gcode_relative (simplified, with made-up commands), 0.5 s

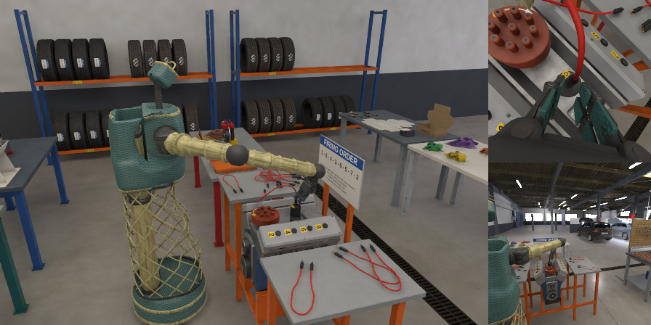R 800 -537 144, -23 40 -89, 87 49 0, 28. Base. Camera -33 -2282 1128, 25 90 -37, 96 -27 -1

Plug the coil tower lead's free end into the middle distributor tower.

G91 G1 X19.8 Y-33.1 Z84.0 A0.2 B0.8 C-2.5 S28.3
